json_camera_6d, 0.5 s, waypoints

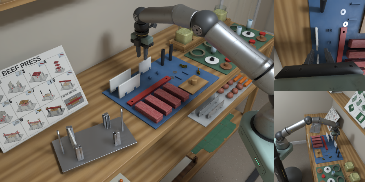R 27 -181 1429, 3 76 64, 76 40 -51, 34. Base. Camera 892, -1 -78 -63
{"arm": {"position": [0.027, -0.181, 1.429], "rotation": [0.648, -0.504, 0.571, 0.762, 0.402, -0.509], "gripper": 0.034}, "base": [0.000, 0.000, 0.000]}

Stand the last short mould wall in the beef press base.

{"arm": {"position": [0.043, -0.199, 1.452], "rotation": [0.699, -0.455, 0.551, 0.715, 0.431, -0.551], "gripper": 0.034}, "base": [0.000, 0.000, 0.001]}
